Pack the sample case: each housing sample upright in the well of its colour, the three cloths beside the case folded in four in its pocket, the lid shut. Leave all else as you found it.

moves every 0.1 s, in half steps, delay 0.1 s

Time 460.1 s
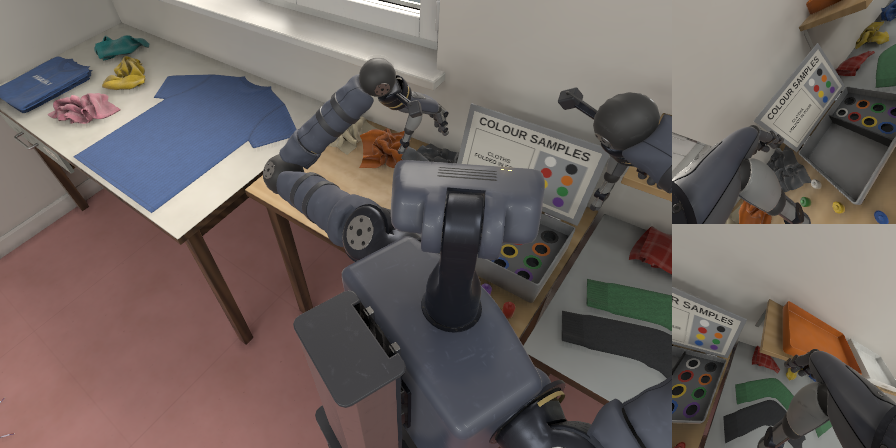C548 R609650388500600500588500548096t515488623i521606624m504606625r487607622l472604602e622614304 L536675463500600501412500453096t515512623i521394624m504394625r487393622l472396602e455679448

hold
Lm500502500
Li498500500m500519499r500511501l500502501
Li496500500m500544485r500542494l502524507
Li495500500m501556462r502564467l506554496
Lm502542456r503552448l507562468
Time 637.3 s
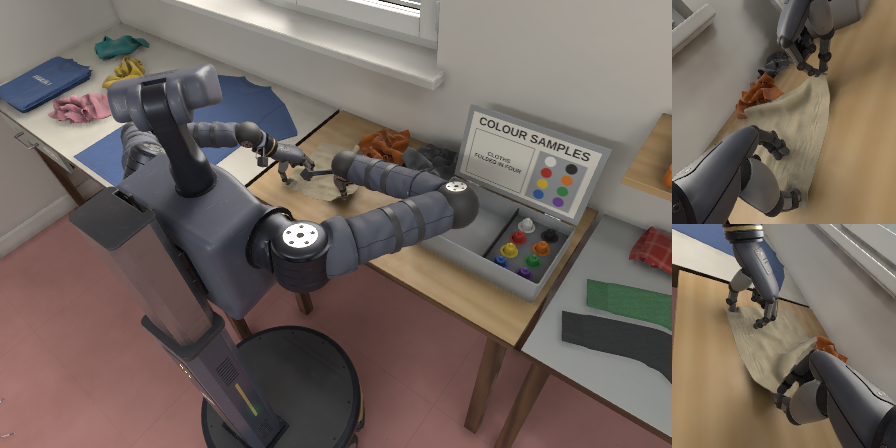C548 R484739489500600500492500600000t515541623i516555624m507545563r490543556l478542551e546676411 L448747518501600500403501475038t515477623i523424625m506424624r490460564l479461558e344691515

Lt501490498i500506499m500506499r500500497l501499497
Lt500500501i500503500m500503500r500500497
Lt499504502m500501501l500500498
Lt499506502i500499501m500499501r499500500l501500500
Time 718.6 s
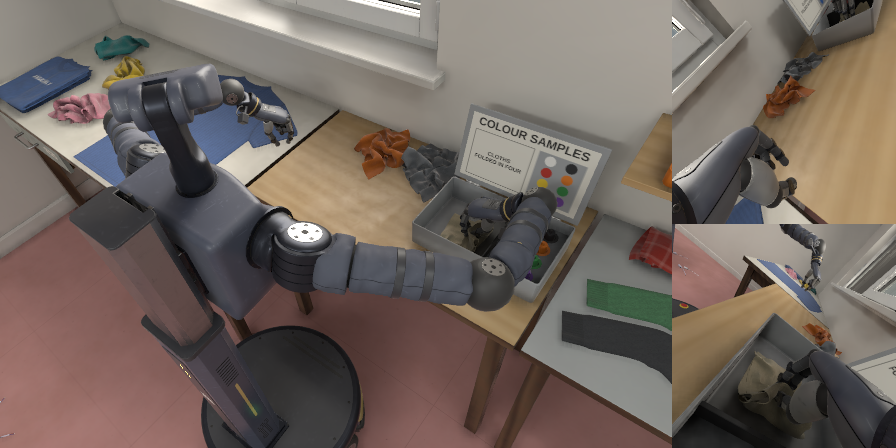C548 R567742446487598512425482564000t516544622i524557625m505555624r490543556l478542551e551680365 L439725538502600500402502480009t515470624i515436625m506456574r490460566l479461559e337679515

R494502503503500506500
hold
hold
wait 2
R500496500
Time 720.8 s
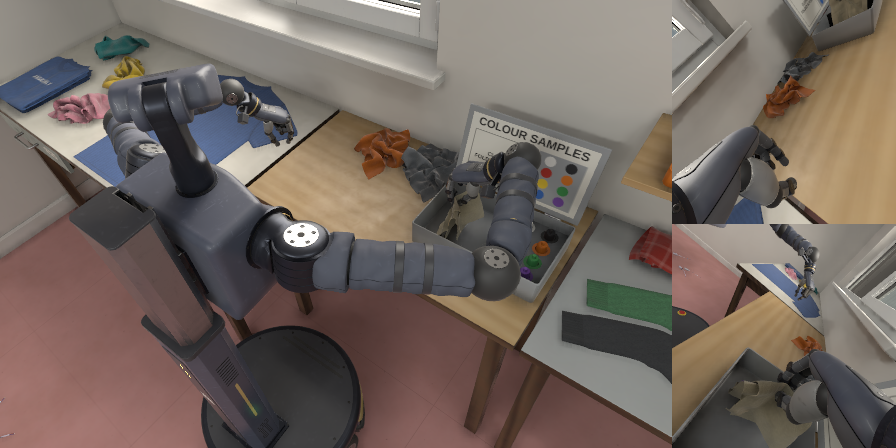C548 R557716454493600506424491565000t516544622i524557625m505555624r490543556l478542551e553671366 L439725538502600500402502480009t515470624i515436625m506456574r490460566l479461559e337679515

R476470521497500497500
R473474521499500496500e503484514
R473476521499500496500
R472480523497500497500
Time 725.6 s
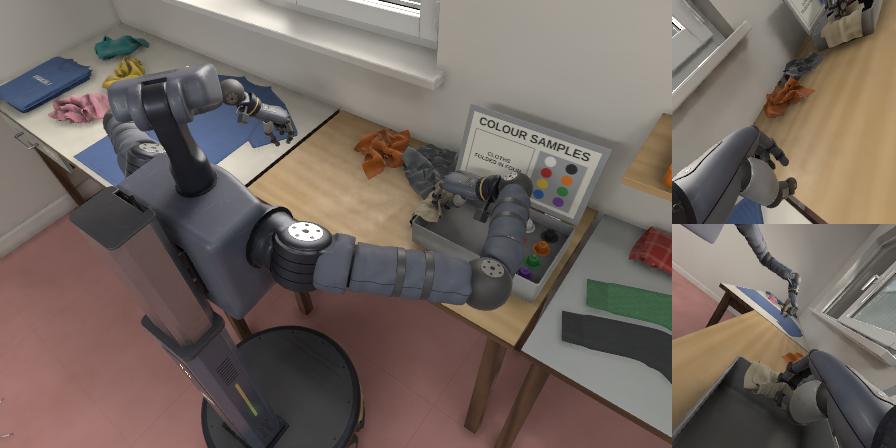C548 R549728461471592525430462560000t516544622i524557625m505555624r490543556l478542551e551682367 L439725538502600500402502480009t515470624i515436625m506456574r490460566l479461559e337679514

hold
hold
hold
hold
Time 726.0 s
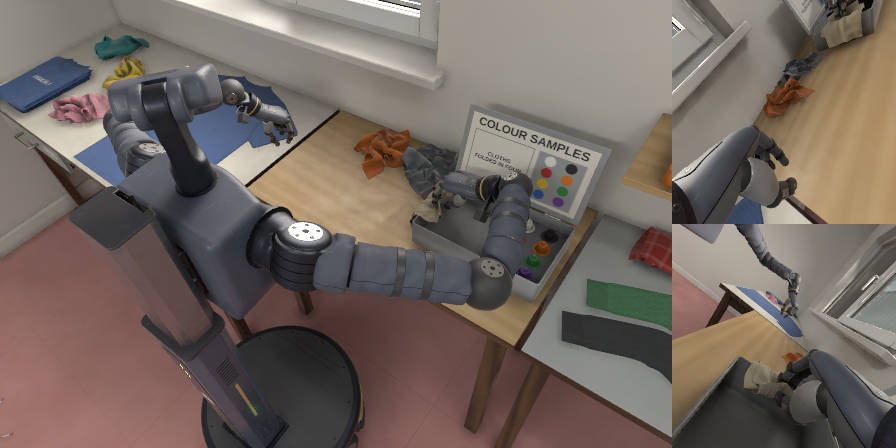C548 R549728461471592525430462560000t516544622i524557625m505555624r490543556l478542551e551682367 L439725538502600500402502480009t515470624i515436625m506456574r490460566l479461559e337679514

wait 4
R500502500501500501500
R501504499
R501510499503500503500
R503514497503500503500
R503518497503500506500
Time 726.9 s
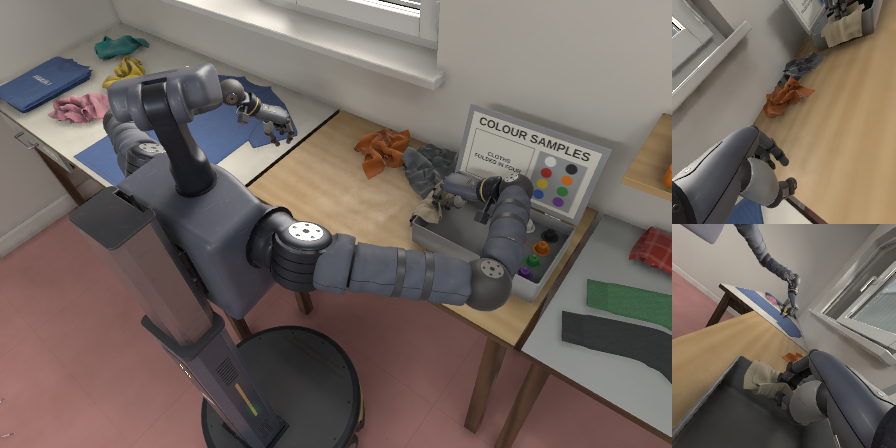C548 R550729461470592526430460559000t516544622i524557625m505555624r490543556l478542551e551682367 L439725538502600500402502480009t515470624i515436625m506456574r490460566l479461559e337679514

R504520496503500506500
R504522496504500504500
R504522496504500504500
R503520497504500504500
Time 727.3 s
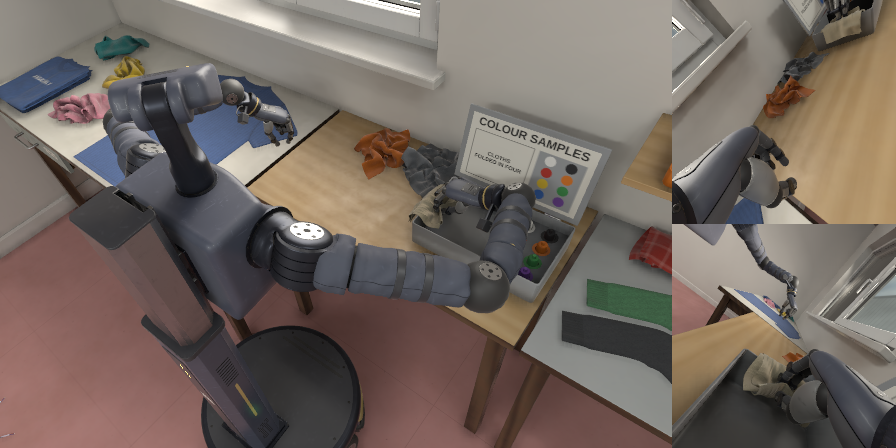C548 R550733460467590528432456558000t516544622i524557625m505555624r490543556l478542551e550685367 L439725538502600500402502480009t515470624i515436625m506456574r490460566l479461559e337679514

R503522497504500504500
R503524497504500504500
R503524497
R504520496503500503500
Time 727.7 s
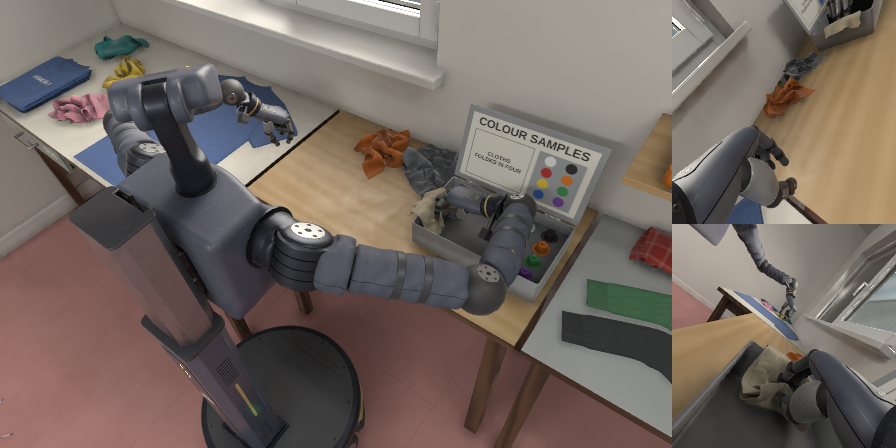C548 R551738460464588531433452557000t516544622i524557625m505555624r490543556l478542551e550688368 L439725538502600500402502480009t515470624i515436625m506456574r490460566l479461559e337679514

R506516494
R507512493
R511508491
R514506489
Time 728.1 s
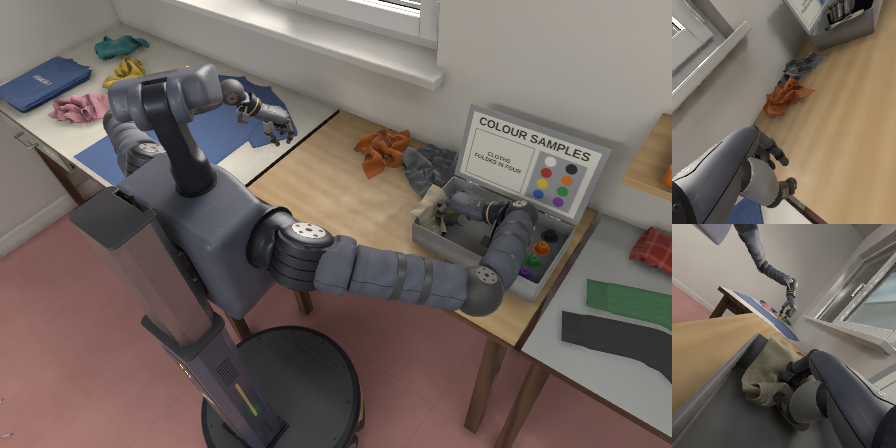C548 R552742458462587532434451556000t516544622i524557625m505555624r490543556l478542551e549690369 L439725538502600500402502480009t515470624i515436625m506456574r490460566l479461559e337679514

R517504486e496512499
R518502484e497514500
R517502486497500500500e499508501
R515502487497500497500
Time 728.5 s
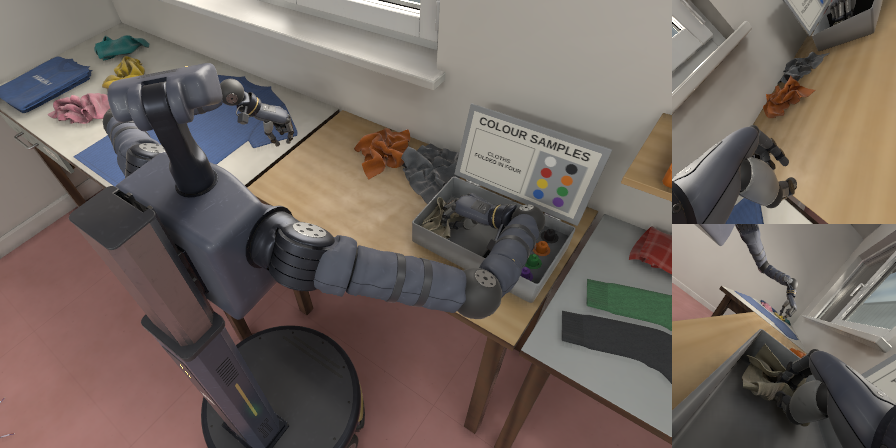C548 R555743456462587532434450556000t516544622i524557625m505555624r490543556l478542551e549692368 L439725538502600500402502480009t515470624i515436625m506456574r490460566l479461559e337679514

R514502486497500497500
R515500484
R517498486499500499500
R515498487496500496500
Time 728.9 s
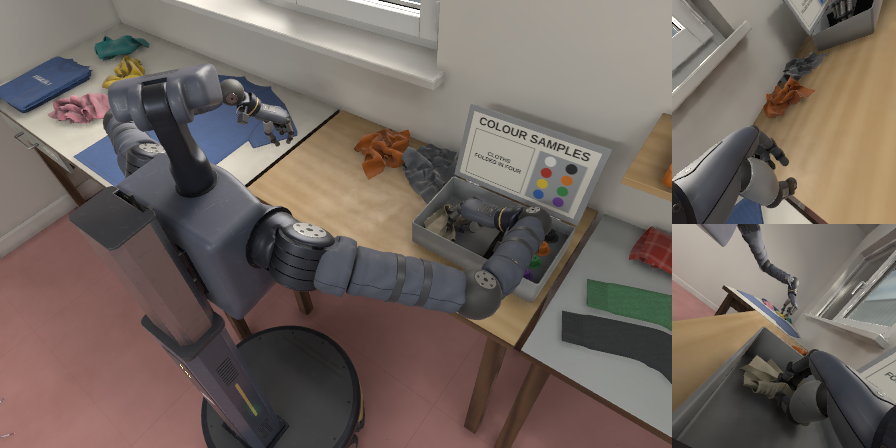C548 R559743452464588531433452557000t516544622i524557625m505555624r490543556l478542551e549692368 L439725538502600500402502480009t515470624i515436625m506456574r490460566l479461559e337679514

R514500489494500494500
R514500489497500494500
R513498490497500494500
R510498493
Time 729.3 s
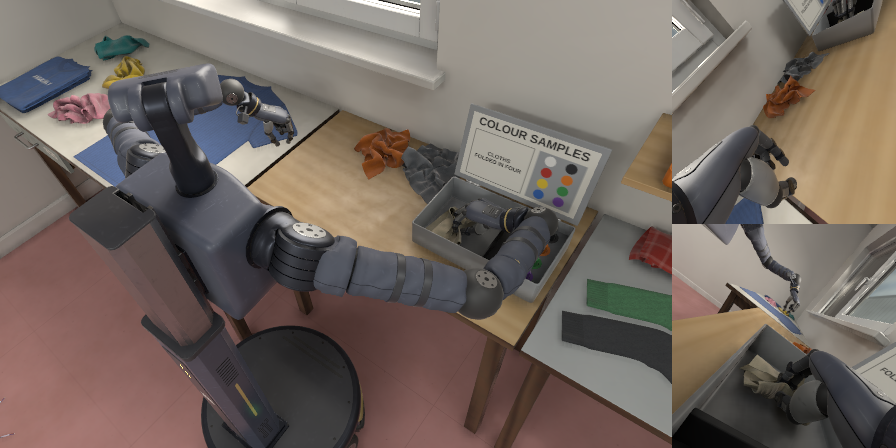C548 R562743450466590528432456558000t516544622i524557625m505555624r490543556l478542551e549691368 L439725538502600500402502480009t515470624i515436625m506456574r490460566l479461559e337679514

R504500496
hold
hold
hold
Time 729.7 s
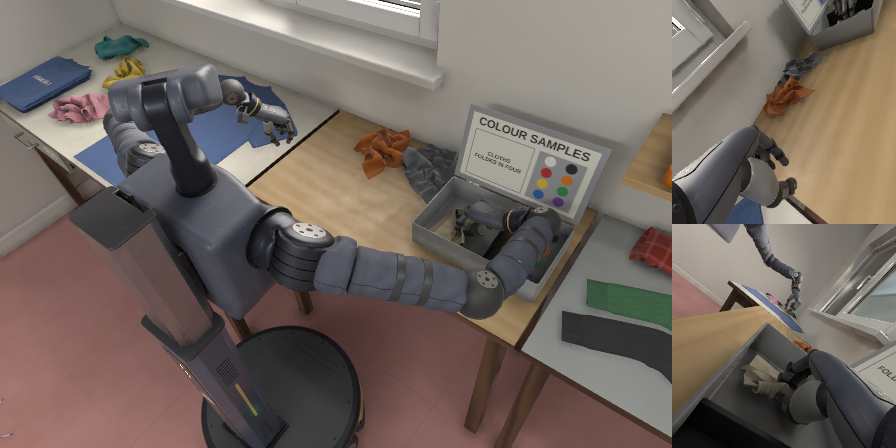C548 R563743449468591528431458559000t516544622i524557625m505555624r490543556l478542551e549690367 L439725538502600500402502480009t515470624i515436625m506456574r490460566l479461559e337679514

R501500499497500497500
R503500497493500493500
R504498496490500487500
R506498494487500485500
R506498494487500485500
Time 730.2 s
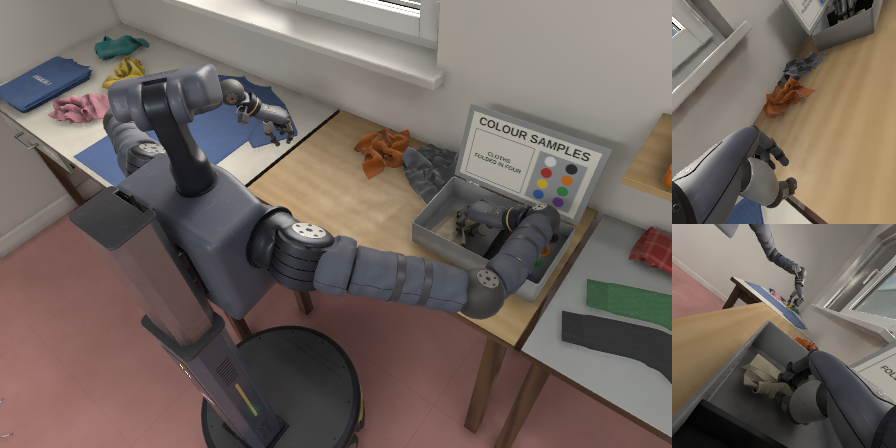C548 R564743448472593524429464560000t516544622i524557625m505555624r490543556l478542551e549689367 L439725538502600500402502480009t515470624i515436625m506456574r490460566l479461559e337679514

R507500496487500485500
R506500497490500487500
R503500497491500492500
R497500500494500494500t501513494i498490496m500492496r500499502l500499501
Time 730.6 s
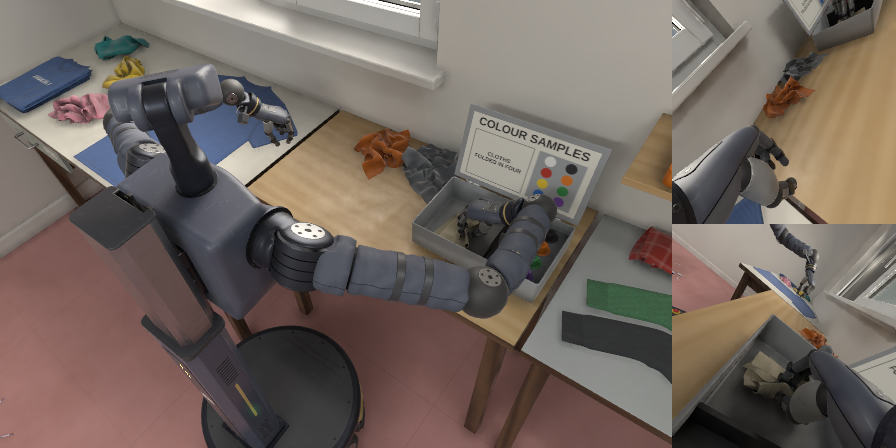C548 R566743447483598514426478563000t516544622i524557625m505555624r490543556l478542551e550686365 L439725538502600500402502480009t515470624i515436625m506456574r490460566l479461559e337679514

R494500503496500496500t500499500i499497499m501499499r500498506l500499503
R494500506496500496500t499490503i500502501m501504501l501497506
R494498506t499487503i500504500m501507501l501498507
R494498506499500496500t499486502i500507500m500509501r500500502
